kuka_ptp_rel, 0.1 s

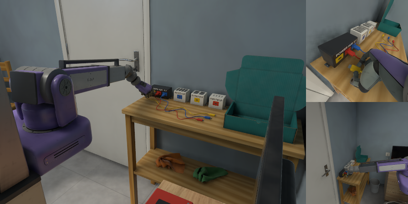R joints -14 80 170 -38 -63 112, 790 81 26, 39 16 -91, 23 -97 -7, 0, tips 18 33 104, 19 61 104, 7 33 70, -8 29 64, -17 30 56. Torso joints 622. Base. Camera -327 -650 531, 79 49 -38, 52 -85 -1

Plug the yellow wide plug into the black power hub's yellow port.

PTP_REL {A1 -0.53, A2 0.17, A3 10.3, A4 -0.60, A5 -2.88, A6 3.00}
